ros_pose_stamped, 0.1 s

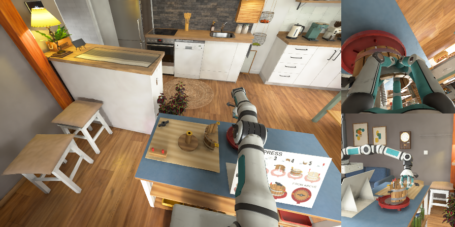R 821 -196 144, 5 -42 -91, -10 -91 41, 12, tips 0 -15 143, 5 -5 138, 9 4 141, -13 10 144, -17 0 143. Base. Camera 26 201 877, 71 13 -69, 18 -98 0
pose: {position: {x: 0.8207, y: -0.1956, z: 0.1445}, orientation: {x: 0.976, y: -0.042, z: 0.035, w: 0.212}}
gripper: {position: 0.0118}
thumb: {thumb_x: 0.0000, thumb_y: -0.0153, thumb_z: 0.1427}
index: {index_x: 0.0046, index_y: -0.0052, index_z: 0.1376}
middle: {middle_x: 0.0089, middle_y: 0.0043, middle_z: 0.1408}
ring: {ring_x: -0.0128, ring_y: 0.0103, ring_z: 0.1437}
little: {little_x: -0.0171, little_y: 0.0000, little_z: 0.1435}
base: {forward: 0.0000, left: 0.0000, turn_left: 0.000}

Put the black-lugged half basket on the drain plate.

pose: {position: {x: 0.8191, y: -0.1969, z: 0.1435}, orientation: {x: 0.975, y: -0.043, z: 0.032, w: 0.213}}
gripper: {position: 0.0000}
thumb: {thumb_x: 0.0000, thumb_y: 0.0014, thumb_z: 0.1318}
index: {index_x: -0.0083, index_y: 0.0022, index_z: 0.1273}
middle: {middle_x: -0.0076, middle_y: -0.0100, middle_z: 0.1244}
ring: {ring_x: 0.0065, ring_y: -0.0098, ring_z: 0.1239}
little: {little_x: 0.0101, little_y: 0.0020, little_z: 0.1246}
